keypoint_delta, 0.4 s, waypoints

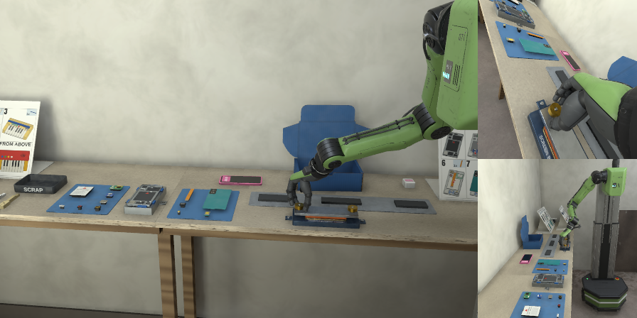R 186 624 1340, 0 100 1, -52 -1 85, 39, tips 15 20 125, 24 74 126, 6 74 126, -10 40 66. Base. Camera 675, 0 34 94, 100 0 0

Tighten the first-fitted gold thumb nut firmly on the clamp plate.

R505500493507504521474496504t500500500i500500500m500500500r500500500 B500500500
